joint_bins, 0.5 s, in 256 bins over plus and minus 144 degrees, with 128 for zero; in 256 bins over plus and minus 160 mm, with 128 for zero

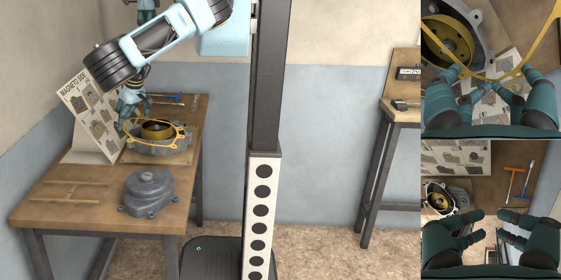R joints 53 88 -44 132 95 -98 134, 344 -319 1206, -1 1 -100, 0 -100 -1, 16, tips 19 -16 109, 19 16 109, -19 16 109, -19 -16 109. L joints 63 36 -102 122 -137 71 147, 348 43 993, 22 -16 -96, 60 80 0, 96, tips 19 57 132, 19 -55 132, -19 -4 129, -19 7 130. Torso joints 898. Base. Camera 18 1159 1520, 5 -88 -47, -100 -5 0

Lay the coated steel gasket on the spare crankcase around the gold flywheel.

128 128 128 128 128 128 128 37 128 128 128 128 128 128 128 128 128 128 128 128 116 116 139 119 120 142 147 185 128 128 128 128 128 128 128 128 128 128 128 128 129 128 128 128
